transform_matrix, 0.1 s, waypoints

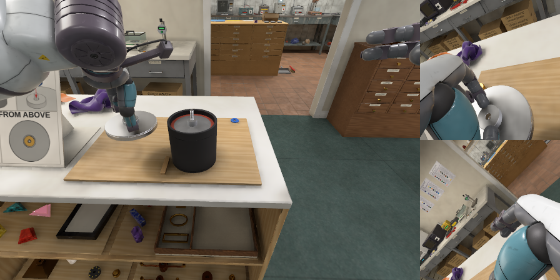R 590 -159 1200, 8 98 -18, 99 -10 -10, 119, tips 21 -14 152, 30 130 154, 6 130 155. L 632 306 1001, 3 2 -100, -74 -67 -3, 18, tips 25 -31 134, 26 -82 136, 9 -55 79. Camera 261 19 1254, 79 18 -58, 22 -98 0
right matrix: 0.119 0.990 0.082 0.590 0.169 -0.101 0.980 -0.159 0.978 -0.103 -0.179 1.200; gripper: 0.119; thumb: 0.021 -0.014 0.152; index: 0.030 0.130 0.154; middle: 0.006 0.130 0.155
left matrix: 0.672 -0.740 0.033 0.632 -0.741 -0.672 0.015 0.306 0.011 -0.035 -0.999 1.001; gripper: 0.018; thumb: 0.025 -0.031 0.134; index: 0.026 -0.082 0.136; middle: 0.009 -0.055 0.079

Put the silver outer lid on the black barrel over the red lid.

right matrix: 0.119 0.989 0.082 0.590 0.169 -0.102 0.980 -0.159 0.978 -0.103 -0.180 1.200
left matrix: 0.612 -0.790 0.034 0.633 -0.791 -0.612 0.013 0.279 0.011 -0.035 -0.999 1.053; gripper: 0.003; thumb: 0.025 -0.035 0.131; index: 0.027 -0.073 0.132; middle: 0.009 -0.056 0.079
